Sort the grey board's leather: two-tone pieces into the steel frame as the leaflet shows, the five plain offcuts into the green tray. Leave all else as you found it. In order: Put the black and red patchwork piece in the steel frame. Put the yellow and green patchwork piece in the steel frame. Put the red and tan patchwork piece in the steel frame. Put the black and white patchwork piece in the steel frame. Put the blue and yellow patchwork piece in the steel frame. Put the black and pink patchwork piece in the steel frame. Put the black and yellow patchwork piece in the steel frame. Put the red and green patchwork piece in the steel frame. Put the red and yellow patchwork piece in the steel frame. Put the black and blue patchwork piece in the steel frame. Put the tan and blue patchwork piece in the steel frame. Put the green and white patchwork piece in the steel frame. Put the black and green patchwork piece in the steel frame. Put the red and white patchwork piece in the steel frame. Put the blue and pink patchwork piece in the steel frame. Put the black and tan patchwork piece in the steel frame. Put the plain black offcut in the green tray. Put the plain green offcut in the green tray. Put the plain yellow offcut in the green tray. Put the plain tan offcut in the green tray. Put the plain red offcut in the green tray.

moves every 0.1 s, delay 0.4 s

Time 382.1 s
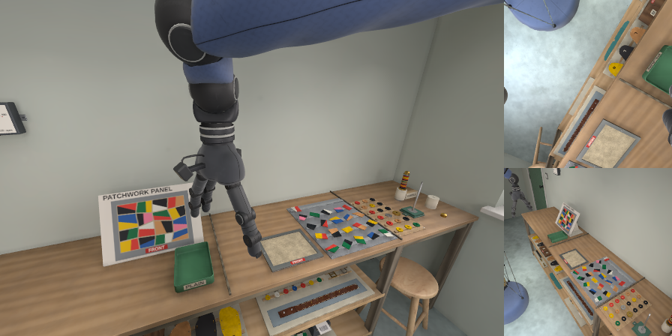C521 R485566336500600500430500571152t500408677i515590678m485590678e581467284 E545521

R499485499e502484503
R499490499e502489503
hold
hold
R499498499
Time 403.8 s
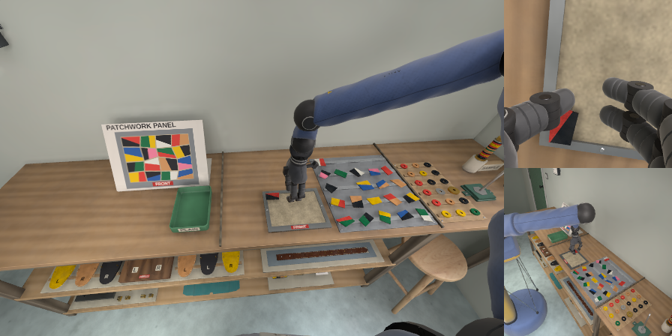C545 R544665378499600500522501403025t500475676i515523678m485523678e630522353 E495545

R558498484500484499500e544507454
R559499484500484499500e544508450
R559499485500483499500e540511449
R559499485500483499500e537512447
R558499485500483499500
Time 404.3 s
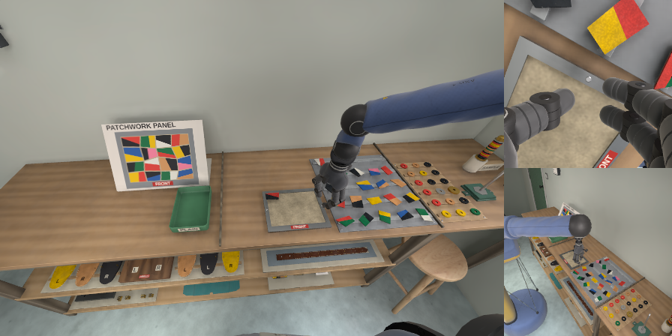C545 R576665370499600500553501415026t500475676i515523678m485523678e657523330 E495545

R559499485500483498500
R557498486500484498500
R552498487500485499500
R545499488500487499500e518530456
R531499492500491498500e512525470
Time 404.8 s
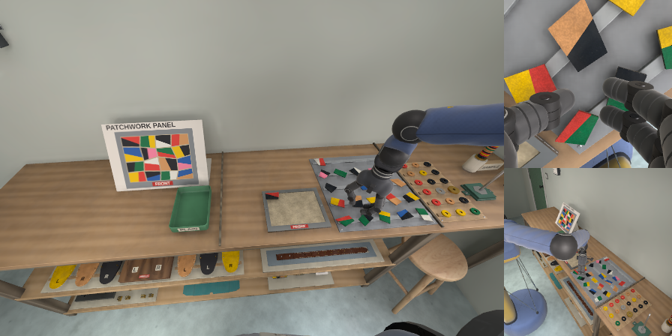C545 R609665362498600500577501436026t500475676i515523678m485523678e679529300 E495545

R518499495500495498500e506516483
R506498498
hold
hold
hold
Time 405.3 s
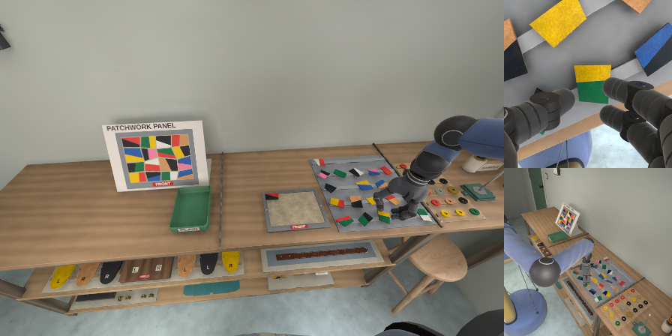C545 R632666357499600500590501456026t500475676i515524678m485523678e690544274 E495545

R491498501500502500500i500499500m500499500
R481498504500505500500t500503499i500497499m500497499e496499515
R465499508500510500500t500503500i500497500m500497500
R451499510500514500500i500498499m500498499
R444498513500515500500t500505499i500496499m500496499
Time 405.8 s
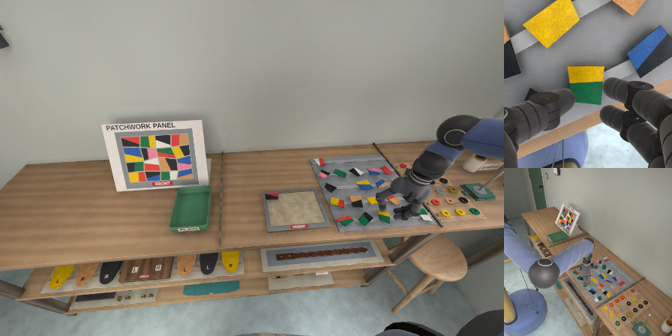C545 R633666357499600500590500456026t500475676i515524678m485523678e691545273 E495545

R440499513500516500500t500501500i500499500m500499500e475484554
R439499513500517500500t500503499i500497500m500497500e471484556
R439498513501517501500t500498501i500501501m500501501e469488552
R439498512501517501500e466492551
R439498513500518501500e462495551
